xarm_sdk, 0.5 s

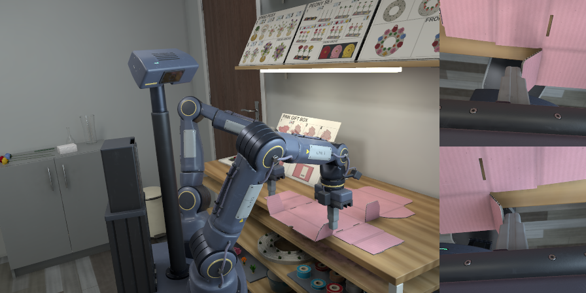R 440 -150 59, 0 -1 -100, 27 -96 1, 0. L 355 160 58, 0 1 -100, 27 -96 -1, 0. Base. Camera -62 -1096 579, 18 96 -24, 98 -20 -8
right.set_servo_cartesian([440.4, -149.8, 58.7, 179.7, 0.3, 15.7])
right.set_gripper_position(0)
left.set_servo_cartesian([354.7, 160.5, 58.4, -179.5, 0.1, 15.8])
left.set_gripper_position(0)
base.move(0.0, 0.0, 0.0)

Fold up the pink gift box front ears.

right.set_servo_cartesian([422.4, -81.9, 27.8, 180.1, 0.3, 15.7])
right.set_gripper_position(4)
left.set_servo_cartesian([375.5, 92.5, 27.4, -179.9, 0.1, 15.8])
base.move(0.1, -0.1, 0.0)
